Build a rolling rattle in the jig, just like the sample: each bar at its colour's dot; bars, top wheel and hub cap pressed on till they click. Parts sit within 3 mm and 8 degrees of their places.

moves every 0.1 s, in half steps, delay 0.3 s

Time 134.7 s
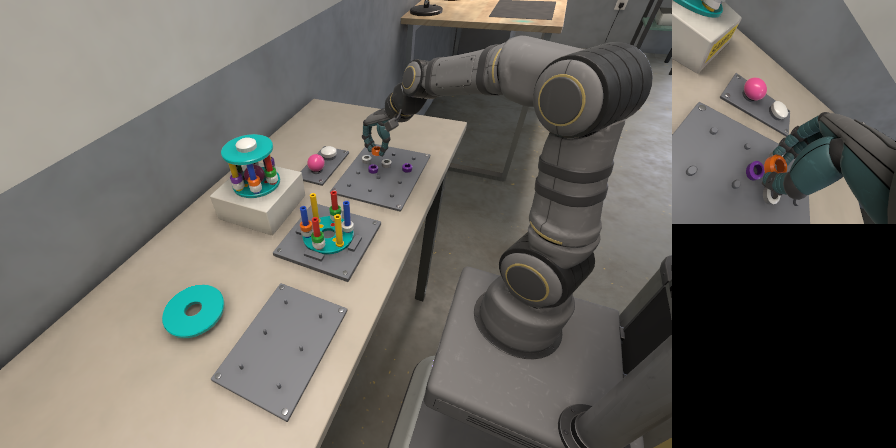C543 R512616434500600501429499571019t513523604i518554605m504554606e566548350

R466474406497450499500
R466474406498450501500
R466476406500452500500
R463478405500450500500t500507499
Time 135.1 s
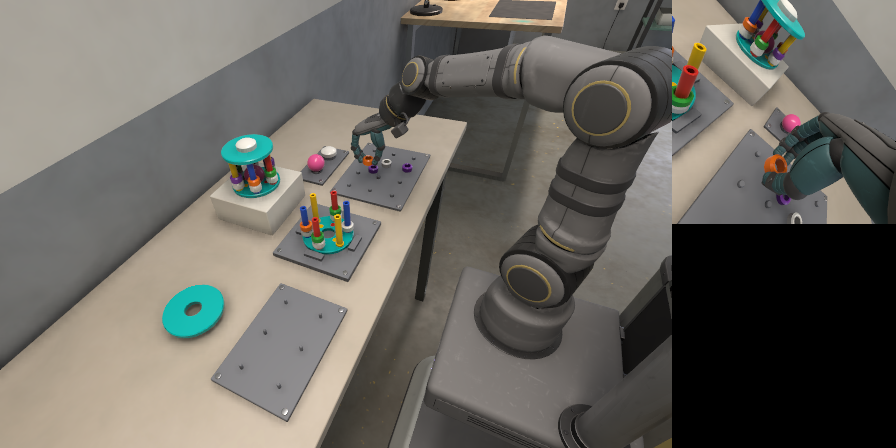C543 R506611418500600501412500548019t513523604i518554605m504554605e571547343

R463480405497450499500
R463482405497452499500
R468494416498458501500
R477512436498468501500
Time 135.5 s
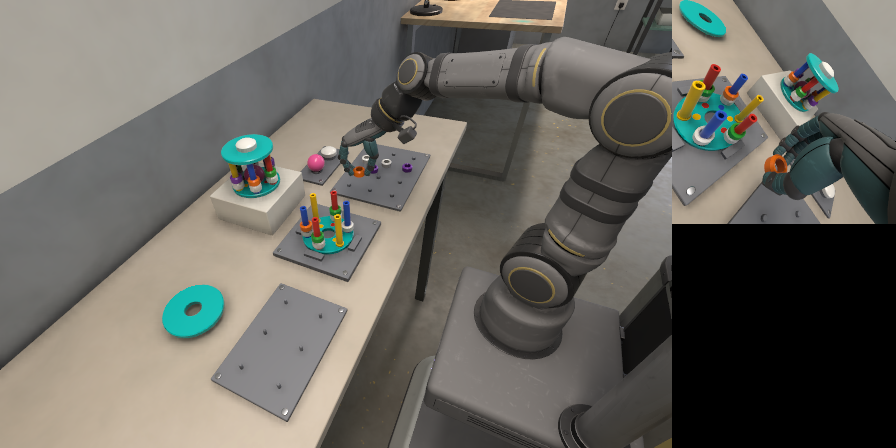C543 R500607401500600501402500520019t513523604i518554605m504554605e575548339

R486520460498478501500
R492516482t500505499i500498500m500497500
hold
Rm500497499
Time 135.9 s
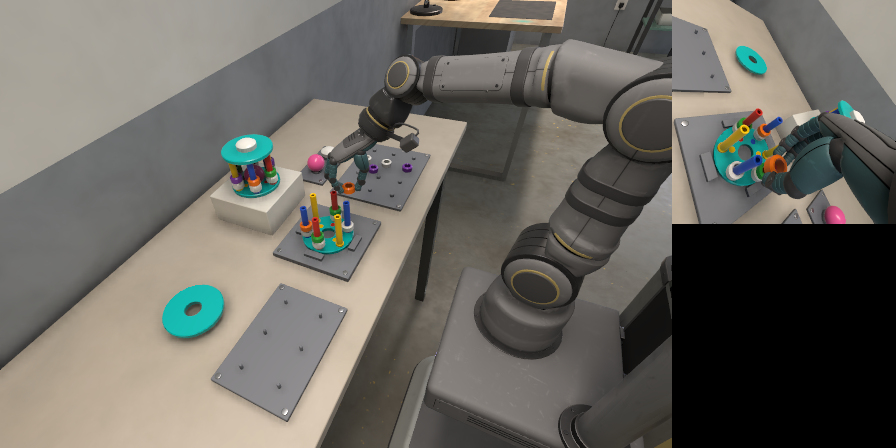C543 R495606386500600501400500495019t513523605i518554605m504554605e577548337

hold
hold
hold
hold
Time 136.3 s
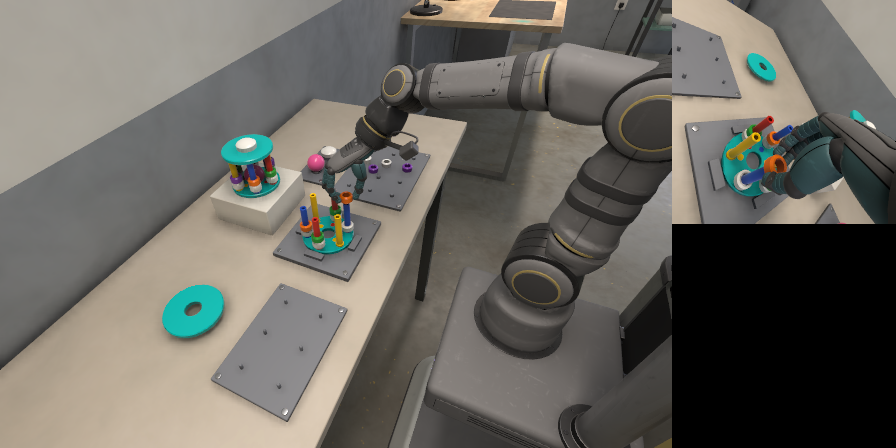C543 R494608384500600500401500490019t513523605i518555605m503554606e577548338

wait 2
R499502503
R498506505
R498510505
R499514503
R500520500
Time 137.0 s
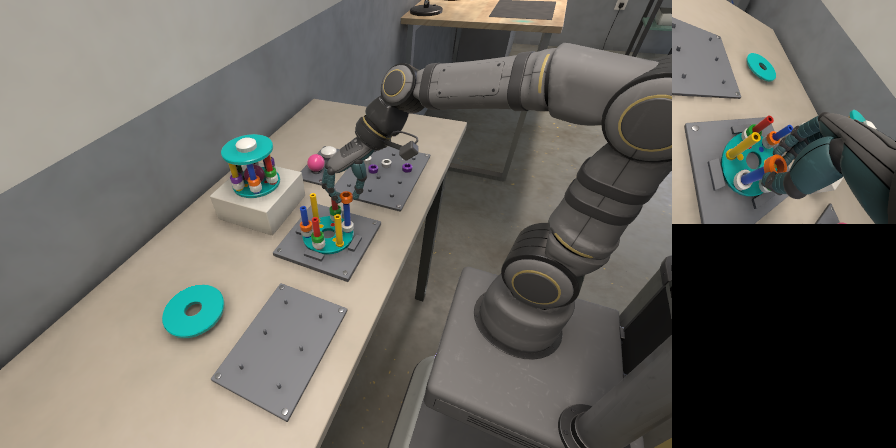C543 R494608384500600500401500490019t513523605i518555605m503554605e577548338

R500528500
R499542503
R499554503
R501558502
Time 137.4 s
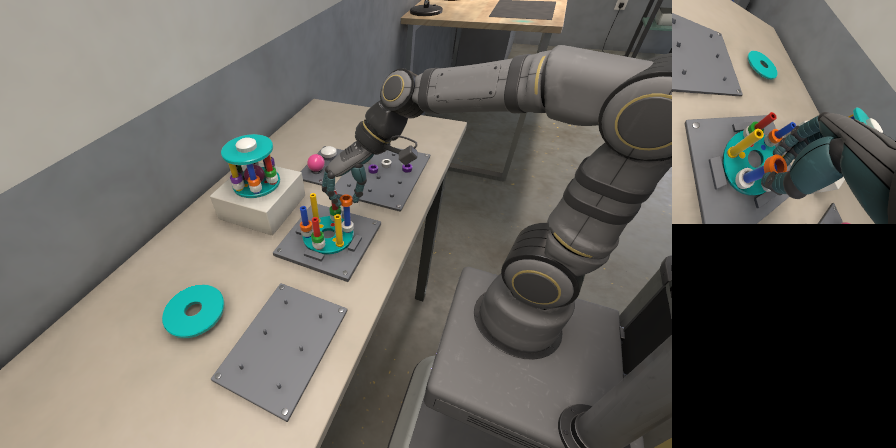C543 R494611384500600500401500490019t513523605i518555605m503554605e576548338

R500552500
R500536500
hold
hold
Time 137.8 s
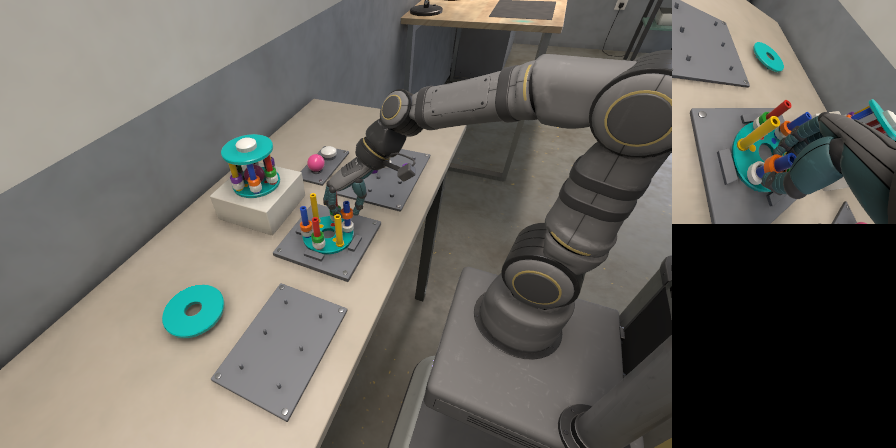C543 R494619384500600500401500490019t513523605i518555605m503554605e575548340

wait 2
Rt499503500i500499500m500499500
R499502503t500499500i500499500m500499500
Ri500501500m500501500
R499496503t500498500i500502500m500502500
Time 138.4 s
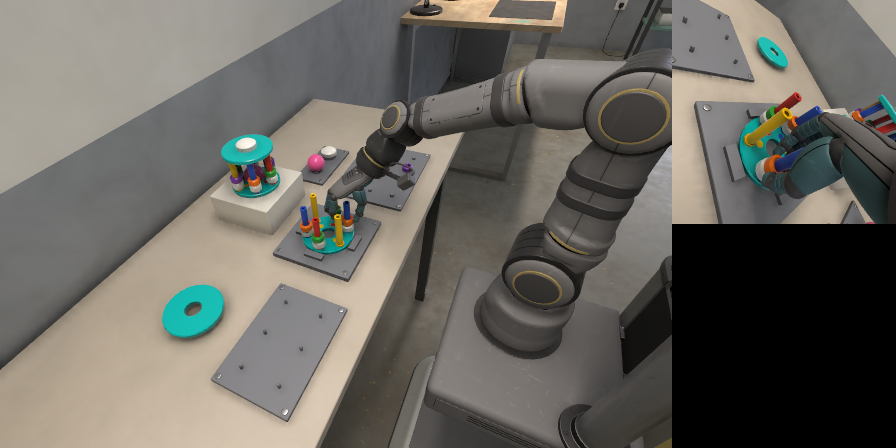C543 R494623384500600500401500490019t513523605i518555605m503554605e574547341

R500474500t500498500i500503500m500503500
R500446500t500497500i500503500m500503500
R499418503502506499500t500496500i500506500m500506500
R502406510500512500500t500500499i500501500m500502500
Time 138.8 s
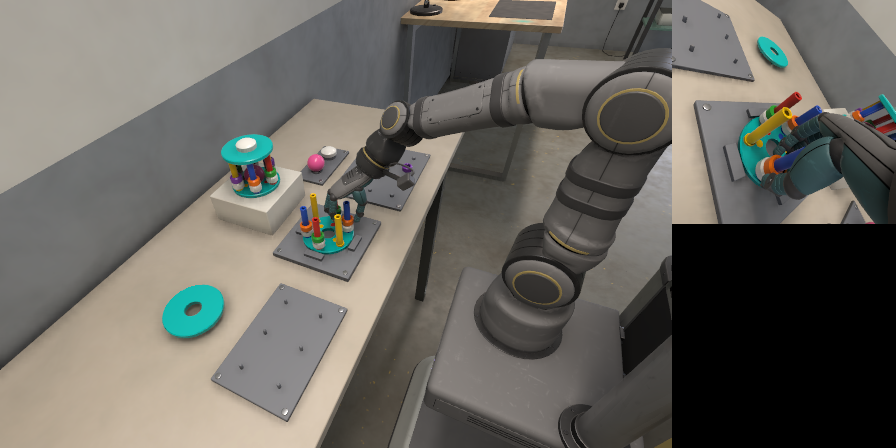C543 R494623384500600500401500490022t513521605i518556606m503555606e573547341

R512426532500526500500t500496500i500505500m500505500
R524458557500536500500t500497500
R534490581500542500500
R538506595500546500500
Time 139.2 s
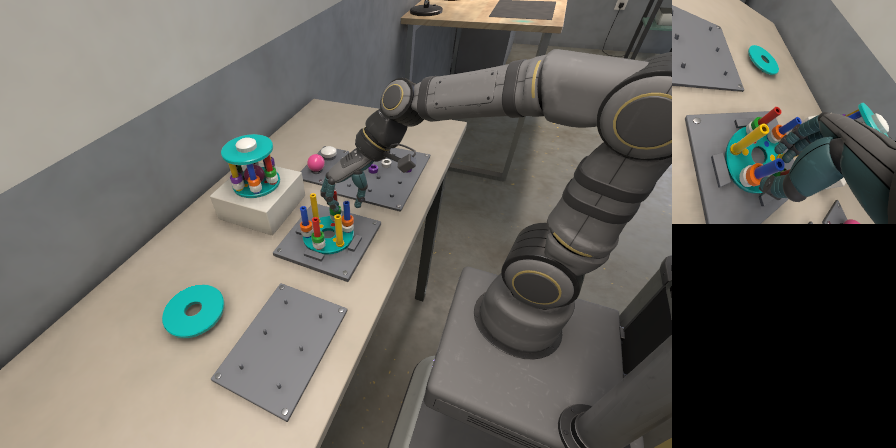C543 R494611384500600500400500493030t513518605i518561606m503560606e577548338

R542518602500546500500
R542522602500546500500
R544524603500546500500
R544524601502546499500
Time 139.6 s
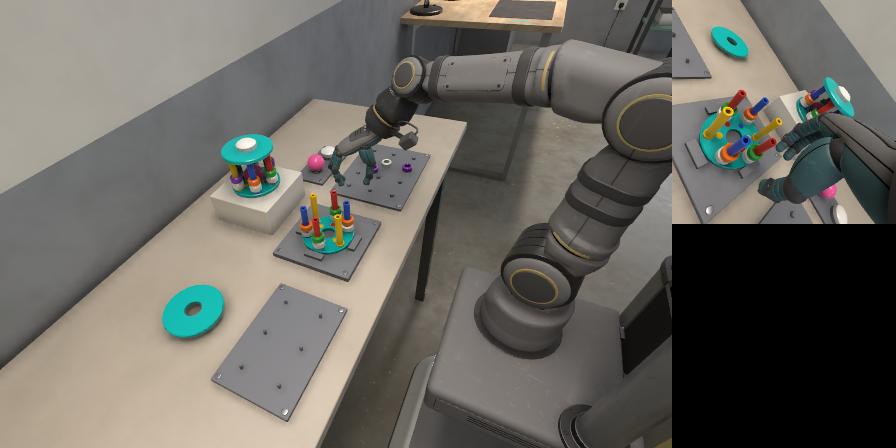C543 R499607396500600500401500516036t513515605i518564606m503563606e577548338

R544524601502546499500
R542526602502546499500
R542526602502548499500
R542526602500546500500
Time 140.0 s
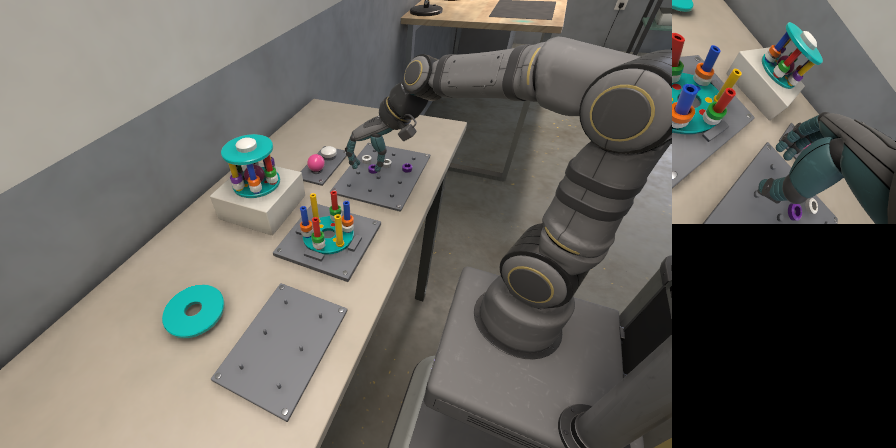C543 R506611414500600500409500542036t513515605i518564606m503563606e573547341

R543526599502546499500
R539530592502544499500
R530538570502534499500
R519544546500520500500
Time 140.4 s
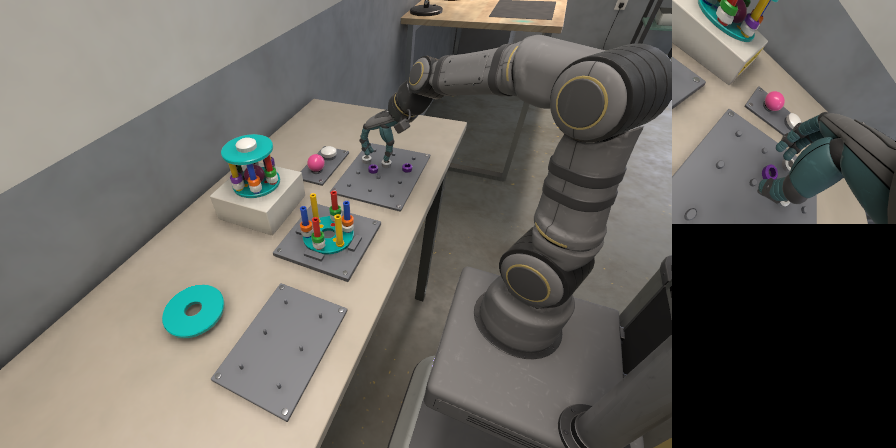C543 R513615431500600500424500565036t513515605i518564606m503563606e567548348

R508534523
R504518509502504499500
R501506502
hold
